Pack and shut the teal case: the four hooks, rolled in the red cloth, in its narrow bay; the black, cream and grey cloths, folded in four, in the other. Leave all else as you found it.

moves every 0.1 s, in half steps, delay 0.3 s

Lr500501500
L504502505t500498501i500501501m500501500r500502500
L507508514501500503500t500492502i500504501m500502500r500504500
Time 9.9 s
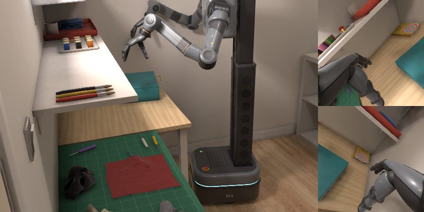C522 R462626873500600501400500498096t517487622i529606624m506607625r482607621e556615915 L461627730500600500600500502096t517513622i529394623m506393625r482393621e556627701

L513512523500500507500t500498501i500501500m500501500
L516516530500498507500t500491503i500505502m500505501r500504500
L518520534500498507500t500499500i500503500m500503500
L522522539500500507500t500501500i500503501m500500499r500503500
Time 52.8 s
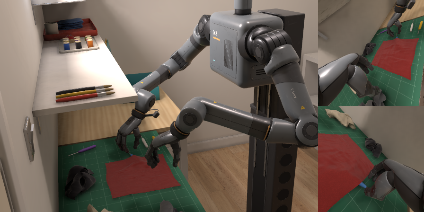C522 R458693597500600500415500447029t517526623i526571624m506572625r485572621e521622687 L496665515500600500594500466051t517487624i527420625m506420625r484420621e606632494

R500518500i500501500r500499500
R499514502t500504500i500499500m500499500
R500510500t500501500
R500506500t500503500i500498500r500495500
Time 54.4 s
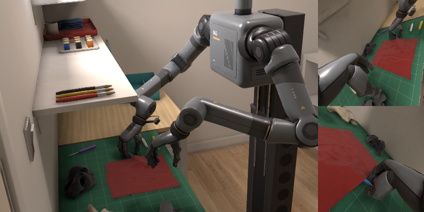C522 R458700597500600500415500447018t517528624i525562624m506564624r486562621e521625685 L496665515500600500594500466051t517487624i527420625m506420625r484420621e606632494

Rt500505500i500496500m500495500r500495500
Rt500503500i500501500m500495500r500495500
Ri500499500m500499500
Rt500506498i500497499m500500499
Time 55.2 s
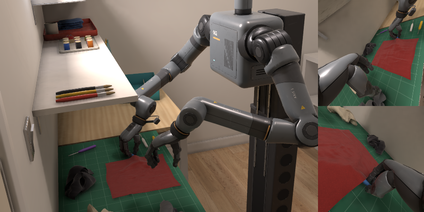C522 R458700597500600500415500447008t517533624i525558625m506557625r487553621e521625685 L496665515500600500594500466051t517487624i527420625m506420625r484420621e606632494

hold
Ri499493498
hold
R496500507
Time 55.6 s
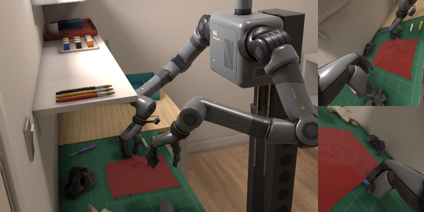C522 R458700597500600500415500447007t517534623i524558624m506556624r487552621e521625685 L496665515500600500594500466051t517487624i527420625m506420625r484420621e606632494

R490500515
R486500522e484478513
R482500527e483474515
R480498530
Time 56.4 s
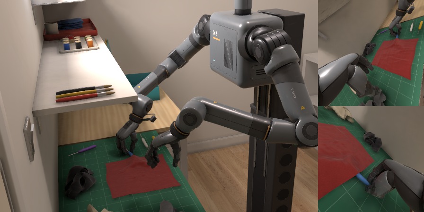C522 R454700604500600500415500447007t517534623i524558625m506556625r487552621e518620688 L496665515500600500594500466051t517487624i527420625m506420625r484420621e606632494

R482500527e486476510
R484498523e493484507
R487498520
R491498513
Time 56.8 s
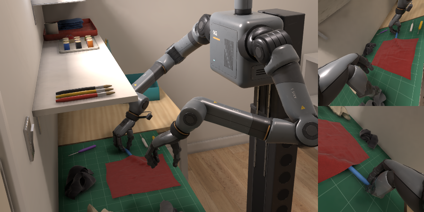C522 R449700610500600500416500446007t517534623i524558625m506556625r487552621e516615690 L496665515500600500594500466051t517487624i527420625m506420625r484420621e606632494

R496498507
R498490503500502500500
R500480500
R504470498500504500500
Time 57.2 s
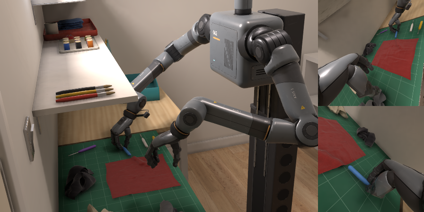C522 R447700614500600500416500446007t517534623i524558625m506556625r487552621e514612691 L496665515500600500594500466051t517487624i527420625m506420625r484420621e606632494

R505466496500506500500
R503468495500506500500
R503476495500506500500
R507488490500506500500
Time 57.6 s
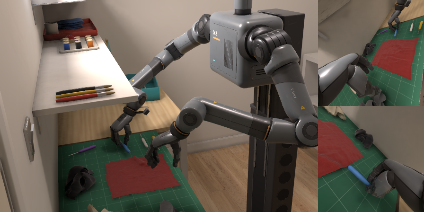C522 R447695614500600500414500449007t517534623i524558625m506556625r487552621e515610693 L496665515500600500594500466051t517487624i527420625m506420625r484420621e606632494

R510498485500506500500
R513500477500506500500
R514500471500506500500
R517502461500506500500
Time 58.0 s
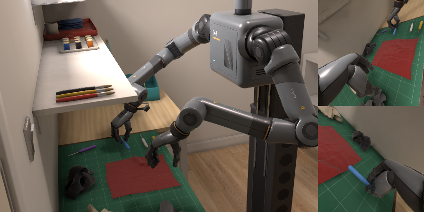C522 R448690612500600500412500453007t517534623i524558625m506556625r487552621e515609694 L496665515500600500594500466051t517487624i527420625m506420625r484420621e606632494

R520504456500508500500
R522502450500508500500
R523502448501508498500
R524502446500508500500
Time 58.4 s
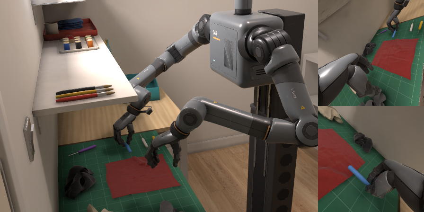C522 R451691605500600500410500457007t517534623i524558625m506556625r487552621e516614691 L496665515500600500594500466051t517487624i527420625m506420625r484420621e606632494

R525504445500508500500e504538462
R523504443500508500500
R523504443500508500500e481516461
R523502443500506500500e445482463
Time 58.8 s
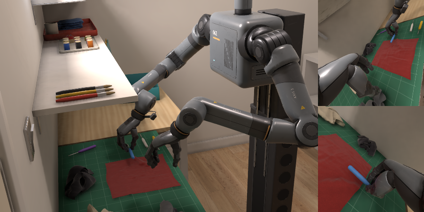C522 R456691593500600500407500464007t517534623i524558625m506556625r487552621e515621684 L496665515500600500594500466051t517487624i527420625m506420625r484420621e606632494

R522502450500506500500e427464461
R517504456503508499500e436466459
R518504459501506498500e452478456
R516502462500504500500e467486463
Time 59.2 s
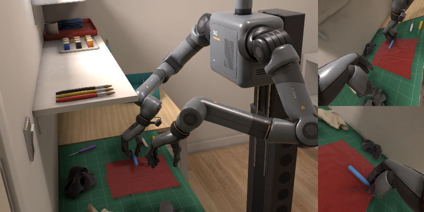C522 R462692581500600499405500469007t517534623i524558625m506556625r487552621e510624675 L496665515500600499594500466051t517487624i527420625m506420625r484420621e606632494

R512502472500504500500e477490470
R508500484
Rr500497499
Rt500510498
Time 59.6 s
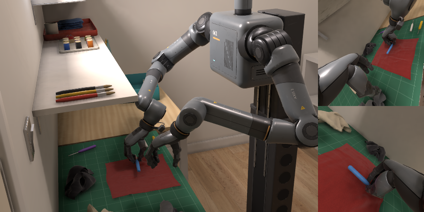C522 R465693572500600500404500473007t517534623i524558625m506556625r487552621e499618666 L496665515500600500594500466051t517487624i527420625m506420625r484420621e606633494

hold
R500500500
R498502499500496500500
R498506499500494500500
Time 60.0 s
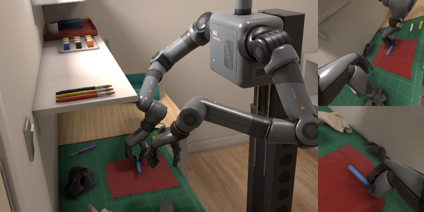C522 R466693571500600500403500474007t517533624i524558625m506556625r487551621e498618664 L496665515500600500594500466051t517487624i527420625m506420625r484420621e606632494

R497510501500492500500
R497512501500488500500
R497512501500486500500
R498514499500486500500
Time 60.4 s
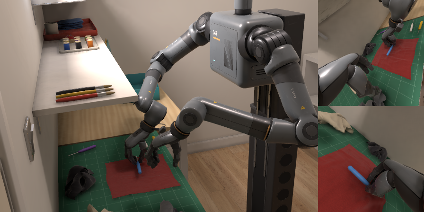C522 R466694571500600500404500471007t517533624i524557625m506555625r487551621e498617664 L496665515500600500594500466051t517487624i527420625m506420625r484420621e606632494

R498514499500486500500
R496512499498488499500
R496508499497490501500
R498508499499492502500
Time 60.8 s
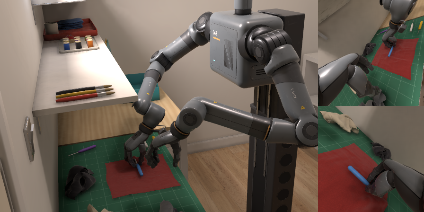C522 R465697571500600501408500461007t517533624i524557625m506555625r487551621e497617665 L496665515500600500594500466051t517487624i527420625m506420625r484420621e606632494

R500504500500496500500
hold
hold
hold
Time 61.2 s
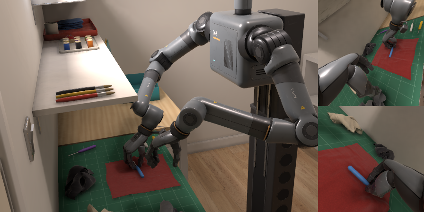C522 R465699570500600500411500454007t517533624i524557625m506555625r487551621e497616665 L496665515500600500594500466051t517487624i527420625m506420625r484420621e606632494

Rt500506498i500497499m500499499r500499500
Rt500499500i500499500m500499500r500499500
Ri500501500m500501500r500501500
Rt500499500i500502500m500502500r500502500
Rt500499500i500503500m500503500r500503500
Rt500498500i500503500m500504500r500504500
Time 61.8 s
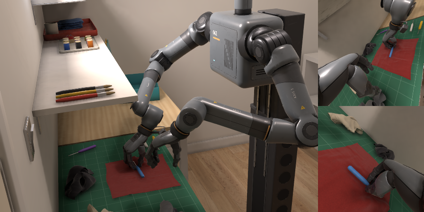C522 R465699570500600500411500454008t517532624i524558625m506556624r487551621e497616665 L496665515500600500594500466051t517487624i527420625m506420625r484420621e606632494

Rt500493499i501508500m500510500r499514500
Rt500493499i501508500m500511500r499512500
Rm500508500r499508499
Rt500498500i500503500r499506500
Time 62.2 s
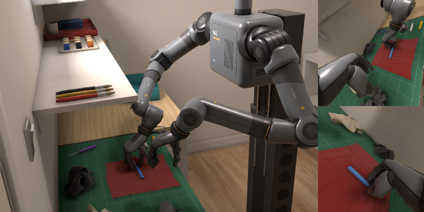C522 R465699570500600500411500454013t517530624i525560625m506558624r487554621e497616665 L496665515500600500594500466051t517487624i527420625m506420625r484420621e606632494

hold
hold
hold
hold
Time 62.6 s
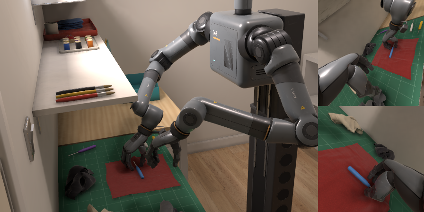C522 R465699570500600500411500454028t517524623i525568625m506569624r486566621e497616665 L496665515500600500594500466051t517487624i527420625m506420625r484420621e606632494

R500488500i500501500
R500474500m500501500r500501500
R501466503
R501462503
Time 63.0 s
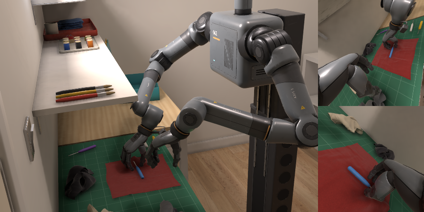C522 R465699570500600500411500454028t517524624i525569625m506569624r485569621e497616665 L496665515500600500594500466051t517487624i527420625m506420625r484420621e606632494

R499468504
R501476506
R502486511
R503496521500502500500
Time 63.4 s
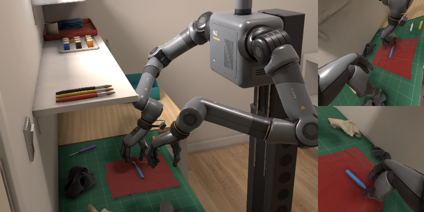C522 R465691571500600500411500454029t517524624i526570625m506570625r485570621e495613667 L496665515500600500594500466051t517487624i527420625m506420625r484420621e606632494

R504500534500504500500
R506500545500504500500
R508500556501504498500
R510500564501506498500
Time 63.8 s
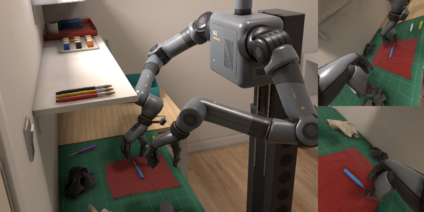C522 R465689574500600500411500455029t517524624i526570625m506570625r485570621e495611670 L496665515500600500594500466051t517487624i527420625m506420625r484420621e606632494

R508500570500508500500
R509500576500508500500
R510500579500508500500
R511500580500508500500
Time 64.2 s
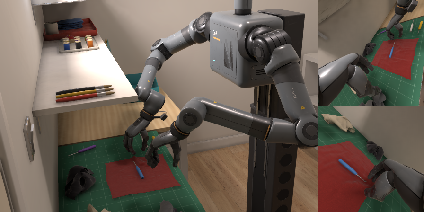C522 R467689587500600500409500459029t517524624i526570625m506570625r485570621e499607679 L496665515500600500594500466051t517487624i527420625m506420625r484420621e606632494

R510500579500508500500
R509500576501508498500
R508500570501508498500
R508500563500508500500
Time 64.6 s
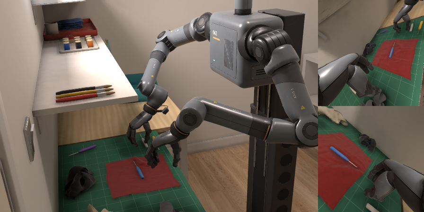C522 R469689605500600499406500465029t517524624i526570625m506570625r485570621e505599691 L496665515500600500594500466051t517487624i527420625m506420625r484420621e606632494

R507500555502506501500
R506500545500504500500
R503500524
R500500507
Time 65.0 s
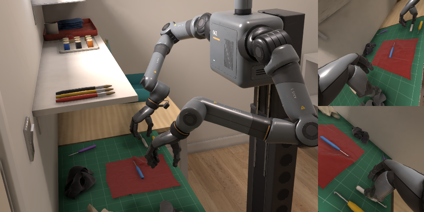C522 R471689620500600500405500470029t517524624i526570625m506570625r485570621e512591699 L496665515500600500594500466051t517487624i527420625m506420625r484420621e606632494

hold
R500500500
hold
R500508500
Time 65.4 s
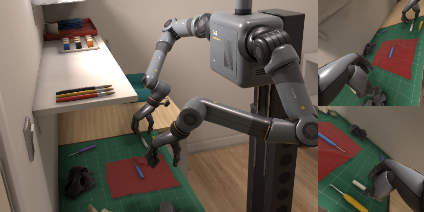C522 R471689624500600499404500471029t517524624i526570625m506570625r485570621e514587702 L496665515500600500594500466051t517487624i527420625m506420625r484420621e606632494

R500516500
R500524500
R499530497e514536500
R501532496e540560505
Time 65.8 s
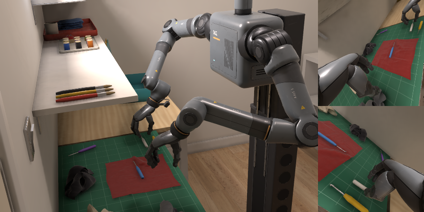C522 R471690624500600500404500471029t517524624i526570625m506570625r485570621e514588702 L496665515500600500594500466051t517487624i527420625m506420625r484420621e606632494

R502530497e555568508
R502524501e553558504
R499520502e543546500
Re524526499
